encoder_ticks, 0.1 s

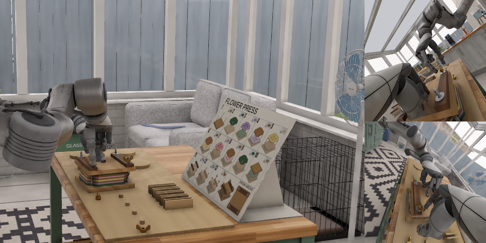R joints 56 47 -57 117 65 -62 12, 595 -77 110, 0 0 -100, 44 90 0, 28, tips 14 20 134, 16 82 135, 7 47 80, -11 44 71. L joints 34 43 -42 108 81 -29 -26, 637 25 82, 24 -53 -81, -32 75 -58, 0, tips 23 -48 87, 18 -55 135, 6 -47 81, -10 -43 72. Torso joints 738. Base. Camera 274 -1629 526, 34 92 -19, 94 -34 3
2680,2584,1399,3378,2790,1340,2184,28,14,20,134,16,82,135,7,47,80,-11,44,71,2440,2535,1568,3278,2970,1716,1749,0,23,-48,87,18,-55,135,6,-47,81,-10,-43,72,738,0,0,2048

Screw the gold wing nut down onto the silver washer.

2678,2600,1404,3382,2811,1342,2162,26,14,21,134,16,81,136,7,47,79,-11,44,71,2439,2532,1563,3270,2970,1714,1745,0,22,-48,86,18,-53,134,6,-47,81,-11,-44,72,737,0,0,2048
